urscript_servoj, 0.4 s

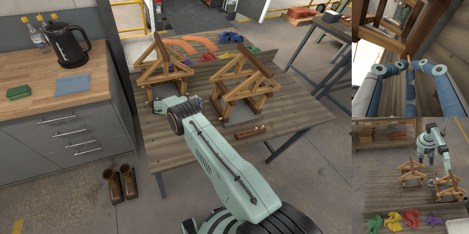R joints -9 82 46 -77 91 -43, 609 -137 832, -1 -99 -17, 0 17 -99, 6, tips 0 -12 145, 9 5 146, -9 5 146. Torso joints 283. Base. Head -17 53. Camera 43 188 1526, 58 -18 -80, -30 -96 0
servoj([-0.1656, 1.4338, 0.8042, -1.3457, 1.5835, -0.7574])
rq_move(245)
set_thumb([0.000, -0.012, 0.145])
set_index([0.009, 0.005, 0.146])
set_middle([-0.009, 0.005, 0.146])
set_torso([0.283])
set_base([0.000, 0.000, 0.0000])
set_head([-0.2995, 0.9202])

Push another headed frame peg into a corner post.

servoj([-0.1567, 1.4413, 0.7956, -1.3544, 1.5718, -0.7612])
rq_move(255)
set_thumb([0.000, 0.002, 0.138])
set_index([-0.009, -0.005, 0.134])
set_middle([0.009, -0.005, 0.134])
set_head([-0.2985, 0.9204])
